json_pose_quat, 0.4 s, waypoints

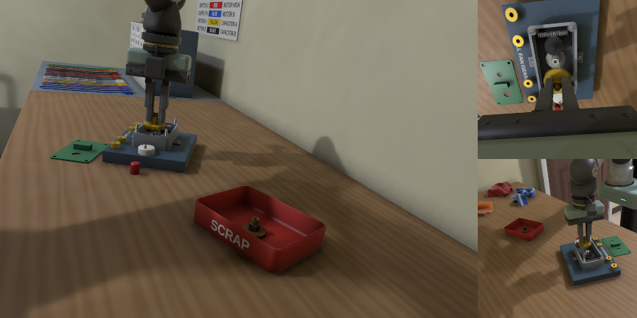R 606 320 83, 0 0 -100, 91 -41 0, 13. Camera 449 -385 256, 42 85 -32, 91 -40 14
{"arm": {"position": [0.606, 0.320, 0.083], "rotation": [0.001, 0.839, 0.544, 0.000], "gripper": 0.013}}

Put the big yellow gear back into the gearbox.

{"arm": {"position": [0.606, 0.320, 0.073], "gripper": 0.000}}
